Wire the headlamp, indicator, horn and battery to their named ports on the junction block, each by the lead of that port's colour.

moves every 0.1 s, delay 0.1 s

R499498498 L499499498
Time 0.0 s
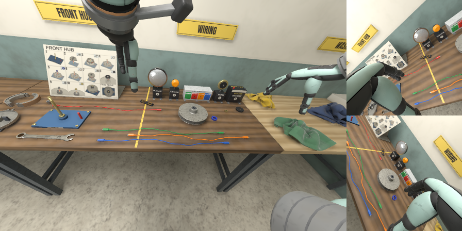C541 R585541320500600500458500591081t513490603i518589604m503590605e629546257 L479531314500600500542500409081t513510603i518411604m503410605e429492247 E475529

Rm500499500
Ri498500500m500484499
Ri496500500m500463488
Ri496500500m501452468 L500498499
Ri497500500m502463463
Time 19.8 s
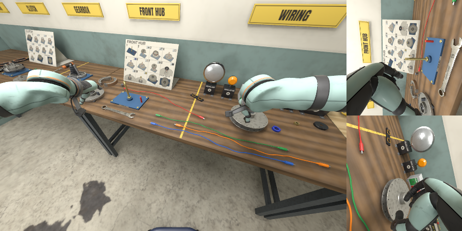C545 R573584332537593494517500599014t514521591i514558591m506537562e614521268 L414573354450576541453517413060t513511603i513412604m505463563e378539262 E500531

B500497436
B500498434
B499498437
B499498445
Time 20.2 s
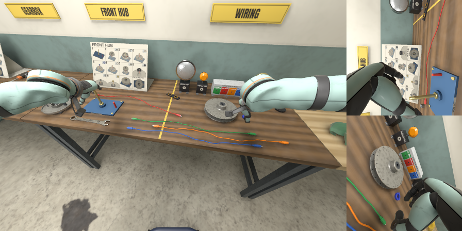C545 R573584332537593494517500599014t514521591i514558591m506537562e612521270 L413572354450576541453516413060t513511603i513412604m505463563e375539259 E500531

B500498458
B500499473
B500500488
hold
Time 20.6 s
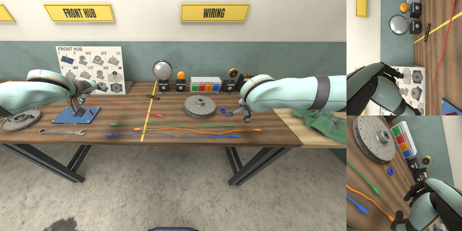C545 R572584332537593494517500599014t514521591i514558591m506537562e612521270 L413572354450576541453516413060t513511603i513412604m505463563e375539259 E500531

hold
hold
hold
hold
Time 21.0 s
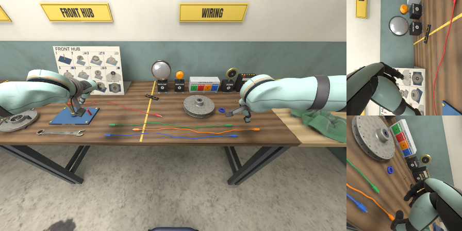C545 R573584332537593494517500599014t514521591i514558591m506537562e612521270 L414573354450576541453517413060t513511603i513412604m505463563e376539259 E500531

R501499499500499500500 L503499495499497499500t500495501i500506501
R500500499500498500500 L505501490497494497500t500491500i500511495
R500502499500497500500 L507503485495492495500t500488496i500512492
R500504498500496500500 L508505481494489494500t500487489i500509489
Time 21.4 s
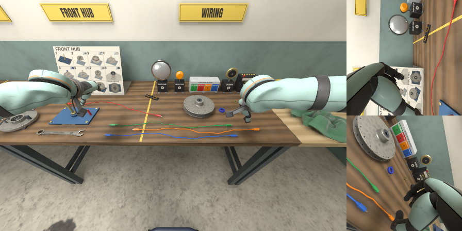C545 R573585332537593494515500599014t514521591i514558591m506537562e613522270 L415574351450579536459515410049t513504604i513422605m505463563e376539260 E500531

R501507498500495500500 L510510479494488493500t500488487i500508489
R501510499500495501500 L510515479493488493500t500490490i500510493
R500515499500495501500 L509522480493487493500t501489495i501510496
R500520499500495500500 L509529481493488493500t501490498i501509499
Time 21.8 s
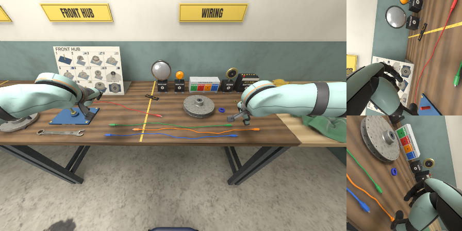C545 R573589332537593497508500600014t514521591i514558591m506537562e614525270 L419580342454587519478509403028t513489592i513434592m505463563e377540262 E500531

R500524499500496500500 L507535484494490494500t501495499i501505500
R500526498501497500500 L506539487495491495500i501504500
R500525498501497500500 L504539490496493496500i500502500
R500523499 L503536492497495497500
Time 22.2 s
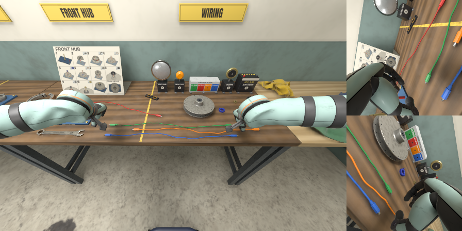C545 R573602332538593500501500600014t514521591i514558591m506537562e615530272 L422599334461592504494502400018t514483590i514442592m505463563e378546265 E500531

R500518499500499501500 L502527495499497498500t500497500
R500512499 L501518497499498499500t500498500i501503499
R501505498 L501509498t500492498i501509497m500500498
Lt500498500i500501500m500500499
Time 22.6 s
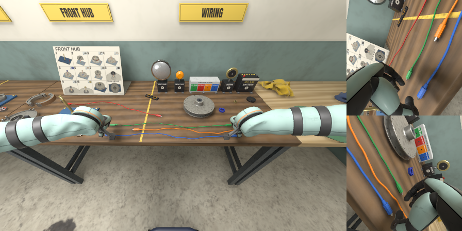C545 R573608332537593500500500600014t514521591i514558591m506537562e615534273 L423608333462593500498500400015t514481590i514443591m505463563e379551267 E500531

R500499499 Li499497501m500500501
Lm500500501
hold
hold
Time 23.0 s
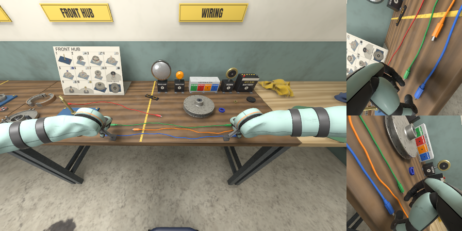C545 R573608332537593500500500600014t514521591i514558591m506537562e615534273 L423608333462593500498500400013t514479590i514443592m505463562e379551267 E500531

hold
R501498500
hold
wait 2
R500505498 L499506499
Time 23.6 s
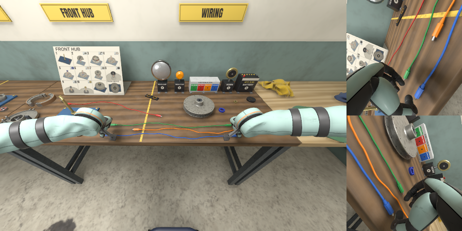C545 R573608332537593500500500600014t514521591i514558591m506537562e615534273 L423608333462593500498500400014t514479590i514442592m505463562e379551267 E500531

R500512498500499499500 L499513499
R501516498 L500515499
R501516498e496507507 L500515499501500500500e503508503
R500513498 L500513499e502505503
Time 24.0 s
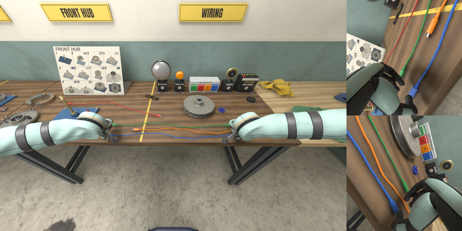C545 R573615332538593500500500600014t514521591i514558591m506537562e614537275 L423615333462593501498500400014t514479590i514442592m505463562e379554267 E500531

R500508499 L500508499
R500503499 L500503499
hold
Rt500503500i500497500 Lt500497500i500503500
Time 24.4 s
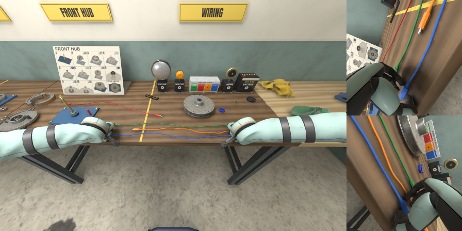C545 R573618331538593500500500600014t514521591i514558591m506537562e613538276 L423618333462593501498500400014t514479590i514442591m505463562e380555268 E500531

R500499499t500505500i500495500 Lt501495500i501505500
hold
Ri500495500 Lt500497500i500505500
Ri500495500 Li500505500
Rt500501500i500495500 Lt500499500
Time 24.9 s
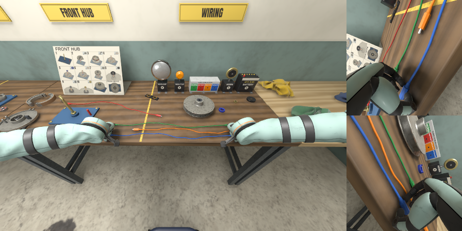C545 R573618331538593500500500600006t514526591i515552592m506537562e613538276 L423618333462593501498500400006t515474590i515447591m505463562e380555268 E500531

Rt500502500i500495500 Lt500498500i501505500
Rt500503500i500495500 Lt500497500i500505500
Rt500499500i500499500 Lt500499500i500503500
Rt500501498i500498498 Lt500500499i500501499
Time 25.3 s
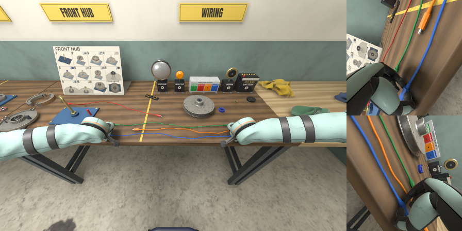C545 R573618332538593500500500600003t514527591i515548592m506537562e613538276 L423618333462593501498500400003t515473591i515452592m505463562e380555268 E500531

Rt501503497i501496497m500500498 Lt501497498i501503498m500500498
Rt501506497i501495497m500500497 Lt501495497i501504497m500500497
Rt501504498i501496498 Lt501496498i501503498
Rt500503499i500497499m500500497 Lt500497499i500503499m500500497
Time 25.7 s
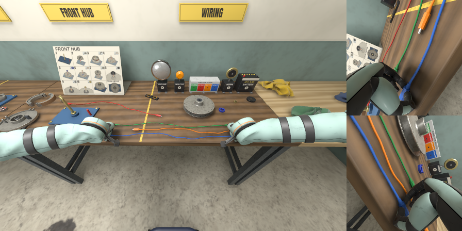C545 R573618331538593500500500600002t515527590i516547591m506537560e613538276 L423618333462593501498500400002t515473590i516452591m505463560e380555267 E500531

Rt500502500i500498500m500500497 Lt500498500i500502500m500500497
hold
Lm500500498
R500497499t501503499i501496499 L500498499t500496499i500503499
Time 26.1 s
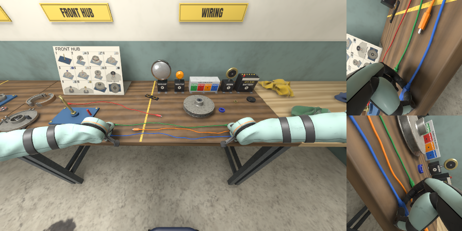C545 R573618331538593500500500600003t515527590i515548592m506537557e613538276 L423618333462593501498500400003t515473590i515452591m505463557e380555268 E500531

R500492499500499500500t501506498i501494497m500501498 L500492499t500494498i501505498m500499498
R499484499500498500500m500500498 L501484499500502500500i501506497m500500498
R497473498500497501500t500508497i501493496m500500498 L503473498500504499500t501493497i501507497m500500498
R496463498499495501500m500500498 L505462498500505499500m500500498
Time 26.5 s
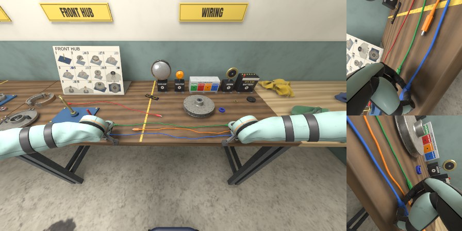C545 R573613331538593501497500600002t515527590i515547592m506537555e615535273 L423613333463593502496500400002t515472590i515452592m505463555e379551266 E500531

R494455498499493501500 L508453498499507499500
R493449499500491501500t501507497 L510449498499509499500
R491448498499488501500t501508497m500501499e505478483 L512448497499512499500m500499499
R489450498499486502500t501509496i502491495 L514449497499514498500
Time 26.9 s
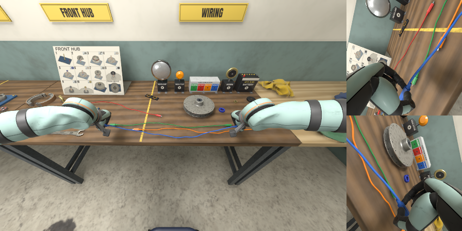C545 R570593331536593505485501599002t515527590i515547592m506537553e618526266 L427593333465593505483499401002t515472590i515453592m505463553e378542263 E500531

R487452498499484502500t501511495i502490494 L516452497499515498500t501492497i502508496
R486456498498483502500t501512494i502489493 L517456497499517498500t501491496i502509495
R485463498498482503500t501513494i501488492 L519463497498518498500t501489495i502510494
R484470498499482503500t502511495 L520469497498518498500t501488494i501511493
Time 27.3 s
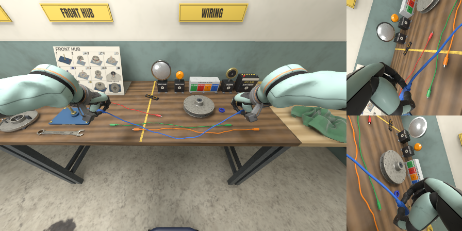C545 R563573331530595511461502592002t514528590i518547592m506538553e619521260 L434573332470594512459499409002t515472590i517453592m505462553e378535262 E500531

R484475498499482502500t503512494i501487492 L520474497499518497500t501489495
R484479498499482502500t503511495i501488493 L520479497499517497500t501494497i500507496
R483482498499482503500t502507497i501492495 L520483497499517498500
R483486497499482503500t501506498i501493496 L521485497499518498500
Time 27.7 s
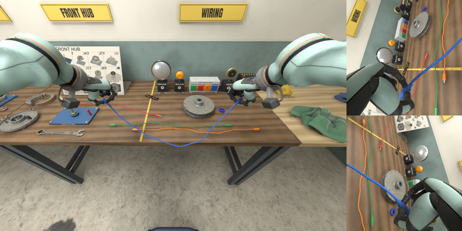C545 R555562331522596517434501575002t515528590i516547592m506538553e619520260 L445562331478596518434499425002t514472590i516453592m505462553e380534265 E500531

R484489497499482502500 L521488497498518497500
R484491498499483502500 L520491497498516497500i501506496
R487494498499486502500 L516494497499513498500
R491496498499490502500 L512496497500510499500
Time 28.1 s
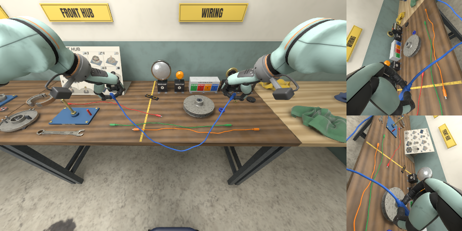C545 R548559330515597520419500558002t515528591i515547592m506538553e618520262 L453559330485597520419499442002t515472590i516453592m505462553e382535269 E500531

R495497498499495501500 L506497498500505499500
R498498499500498500500
hold
L500499499500500500500
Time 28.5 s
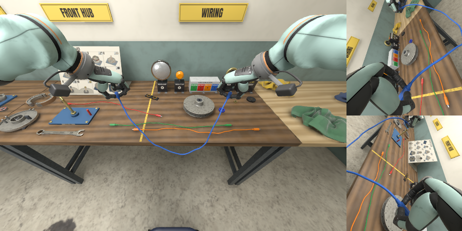C545 R546558330513597521415500552002t515528591i515547592m506538553e617520263 L455558330487597521415500448002t515472590i516453592m505462553e383535269 E500531

hold
hold
hold
hold
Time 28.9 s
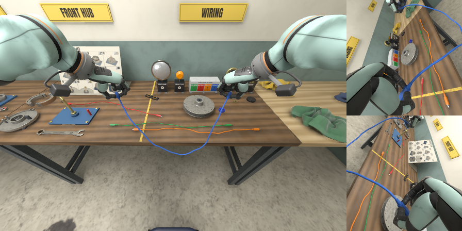C545 R546558330513597521415500552002t515528591i515547592m506538553e617520263 L455558330487597521415500448002t515472590i516453592m505462553e383536270 E500531

hold
hold
hold
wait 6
B505497500
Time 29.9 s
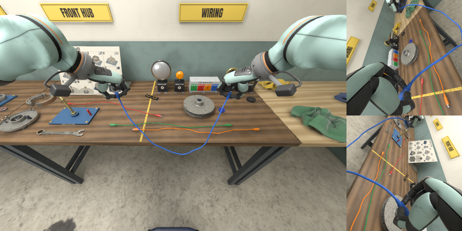C545 R546558330513597521415500552002t515528591i515547592m506538553e617520263 L455558330487597521415500448002t515472590i516453592m505462553e383536270 E500531

B516493500
B528487500
B538482499
B546478499
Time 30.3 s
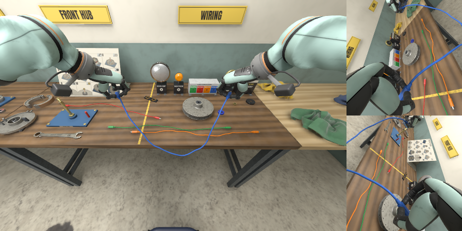C544 R547558331513597521415500552002t515528591i515547592m506538553e619521268 L456558331488597521415501448002t515472590i516453592m505462553e386536275 E500531

Lt502494498 B552476500
B554474500
B554474500
R500497496 B552475500
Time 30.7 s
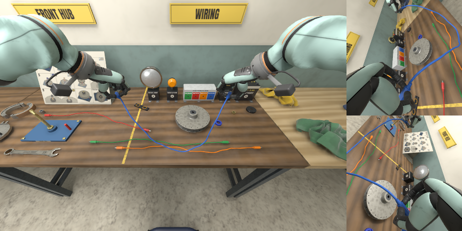C545 R546559330513597520415500552002t515528591i515547592m506538553e619520266 L455558330487597520415500448002t516472590i516453591m505462553e384535272 E500531

B548477499
B540481499
B530486500
B519491500
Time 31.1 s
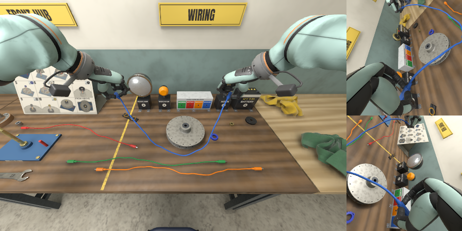C545 R546559329512597520415500552002t515528591i515547592m506538553e617520262 L455558329487597520415500448002t516472591i516453591m505462553e382535269 E500531

B508496500
hold
hold
hold
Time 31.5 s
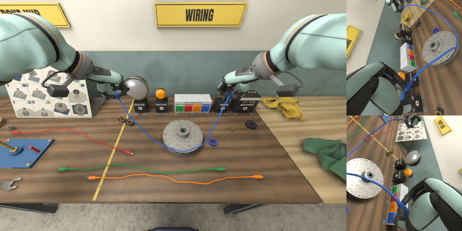C545 R546558329513597521415500552002t515528591i515547592m506538553e617520262 L455558329487597521415500448002t516472591i516453591m505462553e383535269 E500531

hold
hold
hold
hold
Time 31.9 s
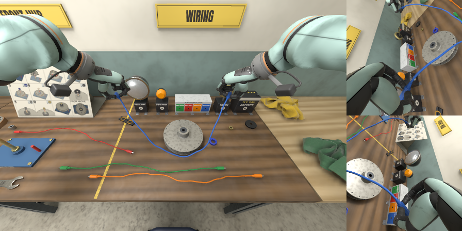C545 R546559330513597520415500552002t515528591i515547592m506538553e617520262 L455558330487597520415500448002t516472591i516453591m505462553e383535269 E500531

hold
hold
hold
hold
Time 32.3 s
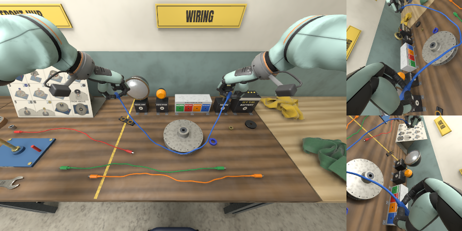C545 R546558330513597521415500552002t515528591i515547592m506538553e617520263 L455558330487597521415500448002t516472591i516453591m505462553e383536270 E500531

hold
hold
hold
hold
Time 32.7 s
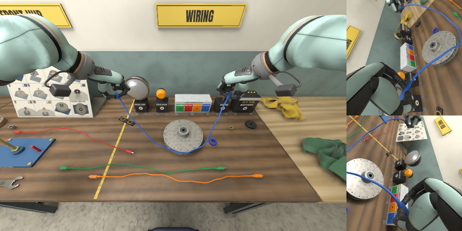C545 R546558330513597521415500552002t515528591i515547592m506538553e617520263 L455558330487597521415500448002t516472591i516453591m505462553e383535270 E500531

hold
hold
hold
hold
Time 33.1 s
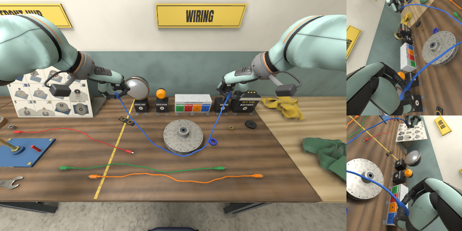C545 R546558330513597521415500552002t515528591i515547592m506538553e617520263 L455558330487597521415500448002t516472591i516453591m505462553e383536270 E500531

hold
Lt499494497
hold
hold
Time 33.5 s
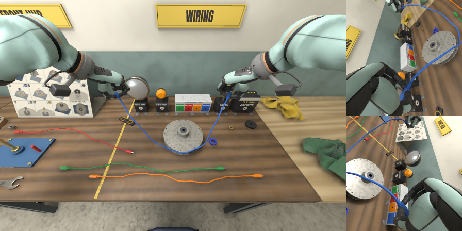C545 R546558330513597521415500552002t515528591i515547592m506538553e617520263 L455558330487597521415500448002t515472590i516453591m505462553e383536270 E500531

Rt500506498i502492495
hold
hold
hold
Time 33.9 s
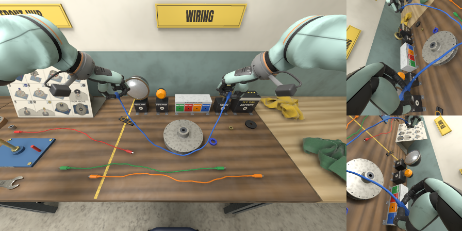C545 R546558330513597521415500552002t514528591i517547592m506538553e617520263 L455558330487597521415500448003t515472590i516453591m505462553e383536270 E500531

hold
hold
hold
hold
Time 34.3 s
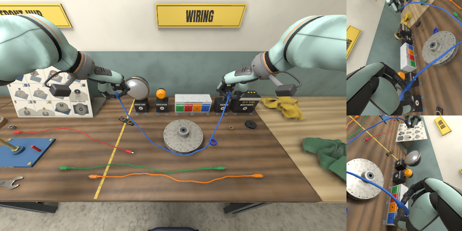C545 R546558330513597521415500552002t514527591i517547592m506538553e617520263 L455558330487597521415500448003t515472590i516453591m505462553e383536270 E500531

R500503506500497500500 L500503506500504500500
R500509514499494500500 L500509514501508500500
R500515523499491501500t501507497 L500515523501511500500t501493498i502507496
R499520529499489501500t502509496i501491493 L499520529501515500500t501492497i502509495
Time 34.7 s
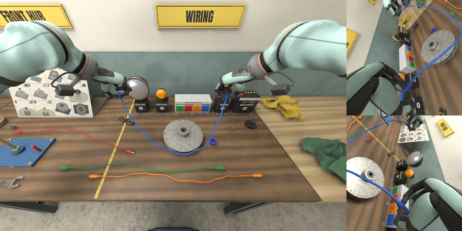C545 R546563336510597520410500545002t514528591i517547592m506538553e615523268 L455562336490597522410500457002t515472590i516453592m505462553e385540273 E500531

R500523531499487500500t502510495i501489492 L500524532501517500500t501490496i501510494
R500526531499487500500t502511495 L500527532501516500500t501489495i500511493
R500530530499487501500t501513494i503488491 L499530531502516501500t502488494i499512492
R499533529499488501500t501514493i503486490 L499533529502516501500t503487493i497512491
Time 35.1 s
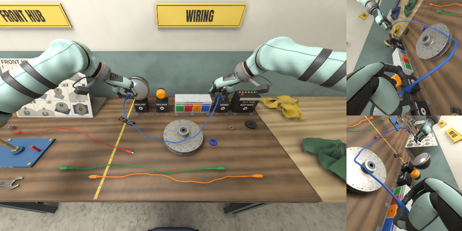C545 R546577352505598519403500523002t515528591i516546592m506538553e609533279 L455577353496597525401500485002t514471590i517453592m505462553e392551281 E500531

R500537525500490500500 L500538524501513500500
R500541519500492500500e481527519 L500542520501510500500
R499543515500494500500e483527514 L500543516502508501500
R499543512501496500500e483528514 L500543512502506501500
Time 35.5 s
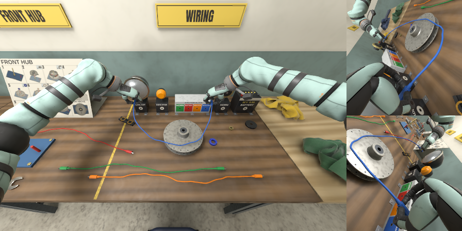C545 R546594360502598518401500513002t515528591i516546592m506538553e601545287 L455594361500596526400500499002t515472590i516453592m505462553e401562287 E500531

R500538509501498500500 L500539509501503500500
R500530507501499500500 L500531507501502500500
R500520504t501512495i502488492 L500520503t502489495i502511493
R500511501t500508497i501491494 L500511501t502490495i502510493
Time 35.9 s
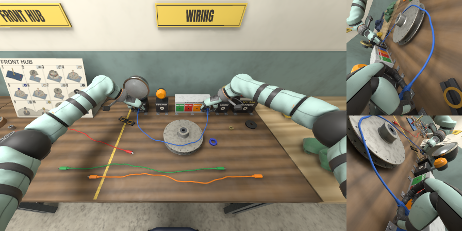C545 R546608364501598518401500510002t515528591i516546592m506538553e597554289 L456609364501596527400501503002t515472590i516453592m505462553e405569288 E500531

R500504499t500506498i501493496 Lt502494498i501506496
Ri499493495
Rt502506498i496493495
L500499499t500494498
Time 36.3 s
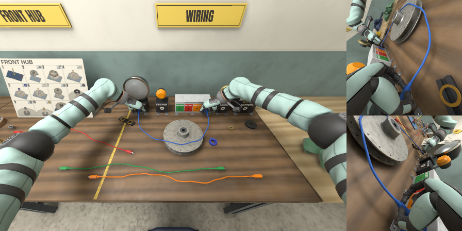C545 R546610364502598519401500510002t514527591i515547592m506538553e597555290 L455610365501596527400500503002t516472591i515453592m505462553e406570288 E500531

hold
hold
R500499499499493500500 L501498499499503501500
R500499500498488499500 L501498500499506501500
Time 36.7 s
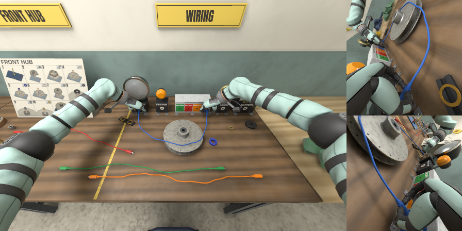C545 R546610365501598518400500506003t515527591i515547592m506538553e595556290 L456610365501596527400500505003t516472591i515453591m505462553e407570289 E500531

R499499500499489499500t501507497 L501498501499506500500
R499499500499492500500i501493496 L501497501499504500500
R500499501499496500500 L501498501
R500498502t500506497 L500498502
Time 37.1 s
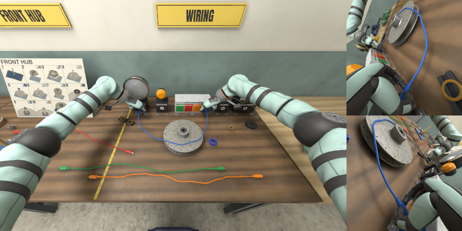C545 R545610365499599516400500494002t516527591i515547592m506538553e590558293 L456610366502597525401500511003t516472591i515453591m505462553e410569291 E500531

R500498502e489507504 L499498503
R500498502e489509503 L500498503
R500498502e489506504 L500498502
R500499502e489504504 L500498502
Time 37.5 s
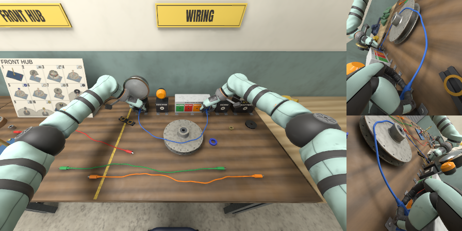C545 R545610367499599516400500494003t516527591i515547592m506538553e587560294 L456610368502597525401500511003t516472591i516453591m505462553e413568292 E500531

Re491503503 Lt500493497
Rt500507497i502492495 Lt500491496i502508495
Rt500509496i502491494 Lt500490495i502509494
Rt500510495i502490493 Lt500489494i502511493
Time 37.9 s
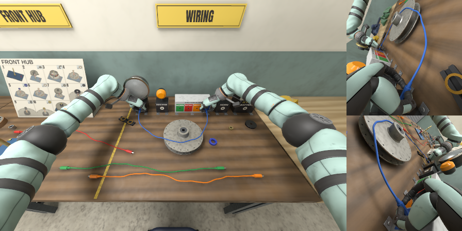C545 R546610368499599516400500494002t516527591i516546592m506538553e586560295 L456610369502597525401500511002t516472591i517453591m505462553e414568293 E500531

Rt500512495i502489493 Lt500487494i501512493
R500498499501500500500t500516492i502485490 Lt500483491i502515490
R501498500503500500500t502525484i504478481m500499501 L499498501501501500500t502475483i505522481m500501501
R502498502504500500500t504529477i508474473 L499498503503501500500t503471477i507525475
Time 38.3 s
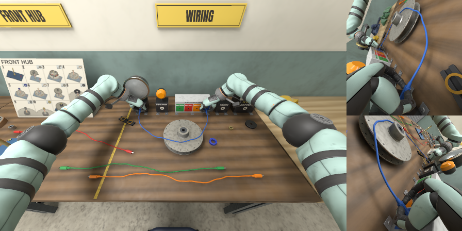C545 R546610368499598519400501494001t516529591i516547592m506538553e587560294 L456610369503596527401499512001t517471591i516453591m505462553e414568293 E500531

R502498504506500500500 L498498504504500500500t503471476i507526474
R502498505509500500500t504529477i508473472 L497498505505499500500m500500499
R503497506510501500500m500501499 L497498506506499500500t503473477i508527473
R503497505510501500500i508472471 L498498506506500500500
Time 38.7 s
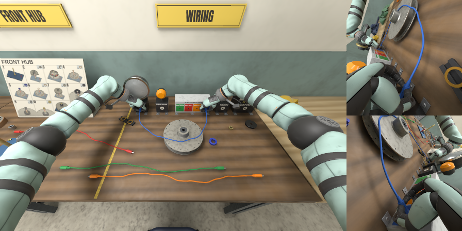C545 R546610370500596529400502493000t518531590i515548592m506537553e591561293 L455611371502594533401498511000t517469590i516451592m506463553e412570292 E500531

R503497505508500500500 L498497505505500500500
R503497505505500500500 L498497505t502475479i508529472
R502497503t502526476i508471472 L498497503
R501497501 L499497501t501475478i507529474
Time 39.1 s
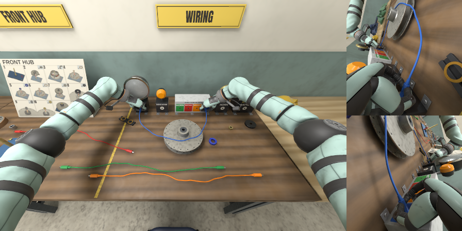C544 R546610371500593536400503493000t519532590i515550592m506538553e593562292 L455611372502593537401498512000t519468589i515451592m506463552e412570292 E500531

R501497501501501501500
hold
hold
R501497499 L499497499
